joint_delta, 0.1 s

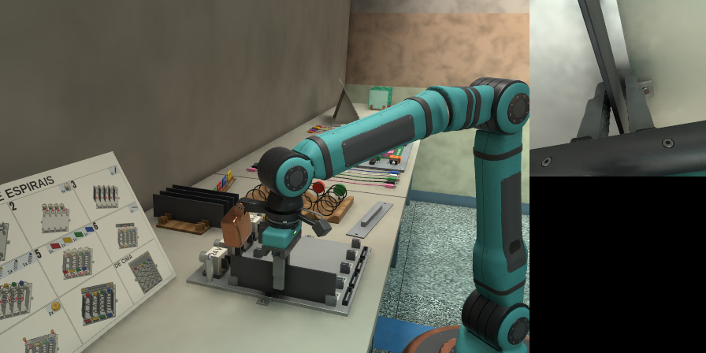R joints -33 8 98 0 74 45, 620 367 891, 0 0 -100, 21 98 0, 17. Base. Camera 543 1214 1348, 13 -95 -27, -99 -14 2

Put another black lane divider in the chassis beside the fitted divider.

R500497486500517500500 B500500500
